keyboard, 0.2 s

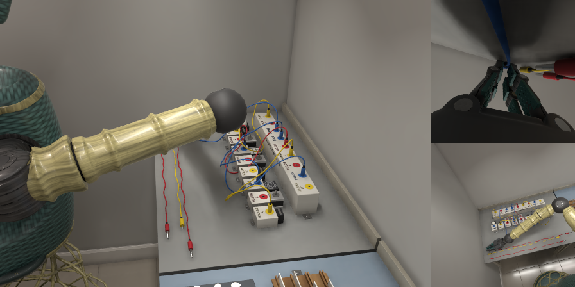R -148 777 1540, -21 40 89, -97 -1 -23, 12. Base. Camera 810, 0 51 86, 100 -1 0

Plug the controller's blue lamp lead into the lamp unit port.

> d2 r21 q7 x12
